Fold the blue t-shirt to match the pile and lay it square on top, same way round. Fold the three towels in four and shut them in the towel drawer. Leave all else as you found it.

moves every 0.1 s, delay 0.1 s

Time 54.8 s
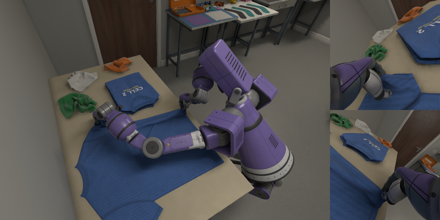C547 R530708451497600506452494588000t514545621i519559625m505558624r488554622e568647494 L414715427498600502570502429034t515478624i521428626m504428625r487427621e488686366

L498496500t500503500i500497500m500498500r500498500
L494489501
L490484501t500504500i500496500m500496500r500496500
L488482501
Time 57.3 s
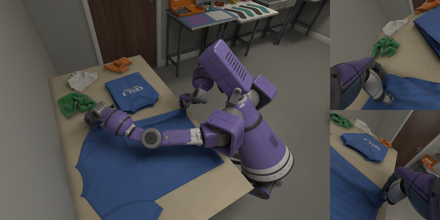C547 R530708451497600506452494588000t514545621i519559625m505558624r488554622e568647494 L403719426498600501583502444057t515489624i521417626m504417625r487417621e487684377

L500501500
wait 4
Lt500497500i500501500m500501500r500505500
Lt500487499i500507500m500503500r500506500
Lt500496500i500502500m500501500r500503500
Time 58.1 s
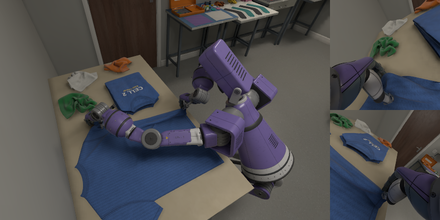C547 R530708451497600506452494588000t514545621i519559625m505558624r488554622e568647494 L403719426498600501583502444057t515489624i521417626m504417625r487418621e487685377

Lt500502500m500501500r500498500
Lt500502500i500501500r500501500
Lt500499500i500502500
Lt500490499i500506499m500502499r500505500
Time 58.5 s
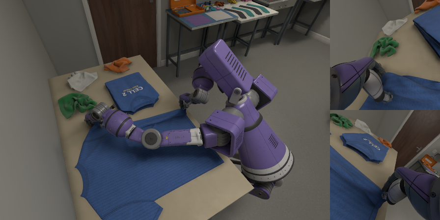C547 R530708451497600506452494588000t514545621i519559625m505558624r488554622e568647494 L403719426498600501583502444050t515485624i521420626m504419625r487420621e487685377

Lt501483497i500509498m500505499
Lt502474494i500515498m500509499r500504500
Lt502477494i500514498m500509499r500504500
Lt501484495i500511498m500509499r500506500
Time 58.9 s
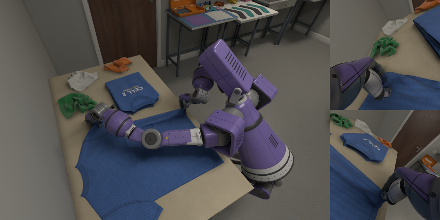C547 R530708451497600506452494588000t514545621i519559625m505558624r488554622e568647494 L403719426498600501583502444025t516468621i521431624m504424624r487425621e487685377

Lt500497500i500504499r500507500
Lt499503502m500503500
Lt499510504i500496502m500500501r500501500
Lt498517505i500491503m500497502r500496500
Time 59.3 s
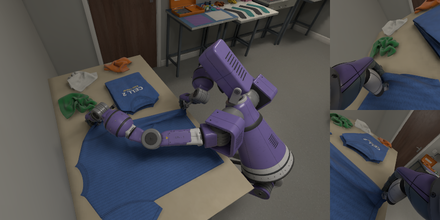C547 R530708451497600506452494588000t514545621i519559625m505558624r488554622e568647494 L403719426498600501583502444005t517456619i521440623m504432623r487432621e487685377

Lt499518504i500490502
hold
Lm500499500
hold
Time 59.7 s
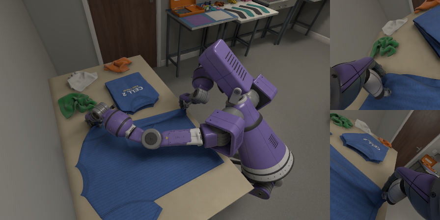C547 R530708451497600506452494588000t514545621i519559625m505558624r488554622e568647494 L403719426498600501583502444030t515475624i521430625m504430625r487429621e487685377

hold
Lt500496500i500501500m500501500r500504500
Lt501488498i500505499m500503499r500505500
Lt501480495i500510498m500506498
Lt501481494i500511497m500506498r500503500
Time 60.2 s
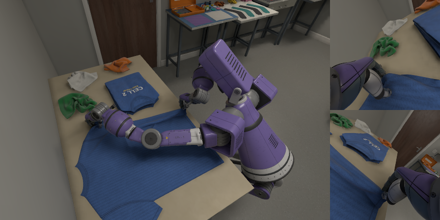C547 R530708451497600506452494588000t514545621i519559625m505558624r488554622e568647494 L403719426498600501583502444027t515472624i521431625m504430625r487432621e487685377

Lt502481492i499512497m500507498r500503500
Lt501490496i499507498m500505499r500503500
Lt502484493i499511497m500507499r500503500
Lt502486494r500503500
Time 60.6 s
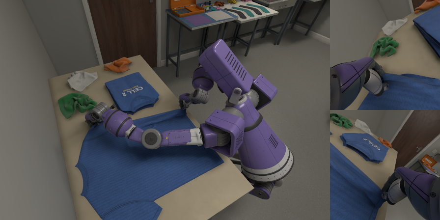C547 R530708451497600506452494588000t514545621i519559625m505558624r488554622e568647494 L403719426498600501583502444002t516455619i520440623m504437623r487436621e487685377

Lt503480490i500515495m501509497r500503500
Lt503481491m501509497r500503500
Lt503478489i499517494m501510497r500503500
Lt503477488i499518493r500503500
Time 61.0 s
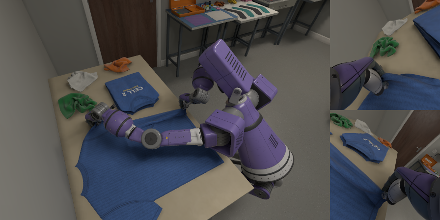C547 R530708451497600506452494588000t514545621i519559625m505558624r488554622e568647494 L403719426498600501583502444000t517454620i521440624m504439624r487440621e487685377

Lt503476487i499519492m500511496r500503500
Li499520492
Lt503475486m500512495
Lr500501500
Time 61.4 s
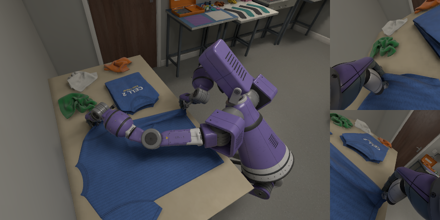C547 R530708451497600506452494588000t514545621i519559625m505558624r488554622e568647494 L403719426498600501583502444000t516454620i520440625m504440625r487443622e487685377

Li501521492r500501500
Li502522491
Lr500501500
Lt503474485m501512495r500501500
Lt503476486i492515493r500502500
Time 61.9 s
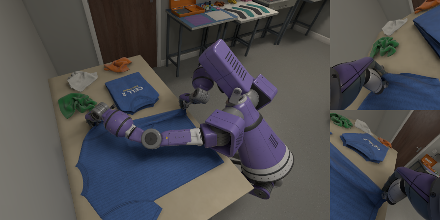C547 R530708451497600506452494588000t514545621i519559625m505558624r488554622e568647494 L403719426498600501583502444000t517453620i526442625m503441625r487445621e487685377

Li491513494m501513495
Li493515493
Li497518492
Lr500501500
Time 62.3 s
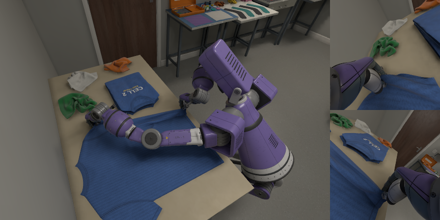C547 R530708451497600506452494588000t514545621i519559625m505558624r488554622e568647494 L403719426498600501583502444000t512450619i522445624m502440626r487447622e487685377

Lt508477487
Lm502515494
L500499499
L501497499t508476486i497519491m502515493r500501500
L502496498
L502495498
L502495498m502516493
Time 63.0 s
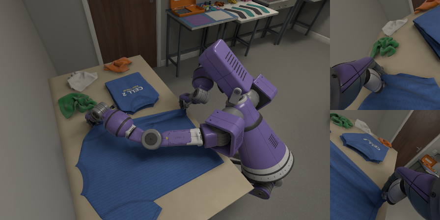C547 R530708451497600506452494588000t514545621i519559625m505558624r488554622e568647494 L403719426498600501583502444000t512450620i523445624m502440627r487448622e487685376

L501494498
L502494498
L502494497r500501500
L502493497t507476486
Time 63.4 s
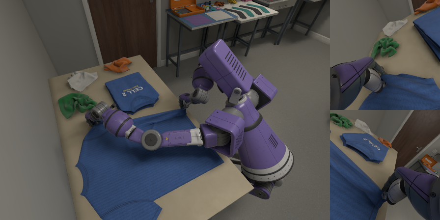C547 R530708451497600506452494588000t514545621i519559625m505558624r488554622e568647494 L404717425499600501583502444000t512450619i524445624m502439627r487448622e487684375

L502492497
L501499500
L499501500
Li496520491
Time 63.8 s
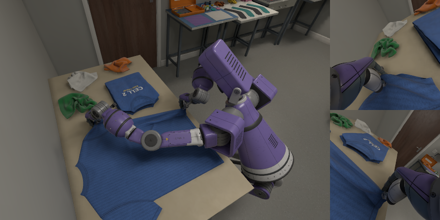C547 R530708451497600506452494588000t514545621i519559625m505558624r488554622e568647494 L404716425499600501583501444000t512448619i524445625m502439628r487449622e487684374

L500498499
hold
Li499521490
Lm503517492
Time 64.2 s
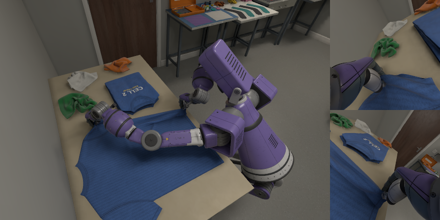C547 R530708451497600506452494588000t514545621i519559625m505558624r488554622e568647494 L404717425499600501583502444000t510448619i521444625m501439628r487449622e487684374

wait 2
Lt509476486r500501500
L500501499
L500503499
L500505499
L500505499
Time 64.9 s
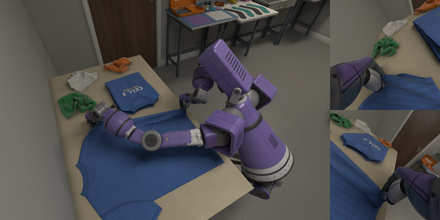C547 R530708451497600506452494588000t514545621i519559625m505558624r488554622e568647494 L404717425498600501583502444000t510448619i521444625m501439628r487449622e487685374

hold
hold
hold
L500501500
L501501499
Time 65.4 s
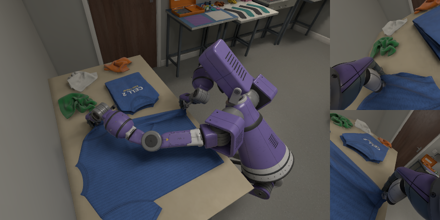C547 R530708451497600506452494588000t514545621i519559625m505558624r488554622e568647494 L404718425498600501583502444000t510448619i521444625m501439628r487449622e487685374

L501500498
L502500496
L502500496
L503500495
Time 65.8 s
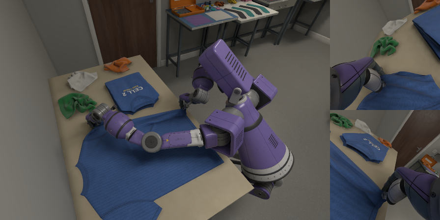C547 R530708451497600506452494588000t514545621i519559625m505558624r488554622e568647494 L404719424498600501583502444000t510448619i521444625m501439628r487449622e487686373

L503499495500499500500
L503499494
L502499494
L503499493
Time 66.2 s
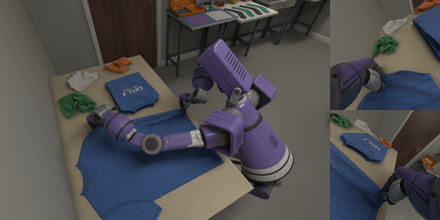C547 R530708451497600506452494588000t514545621i519559625m505558624r488554622e568647494 L405719423498600501583502444000t510448619i521444625m501439628r487449622e487687370

L503498494
L503498493
L503499493
L503499493
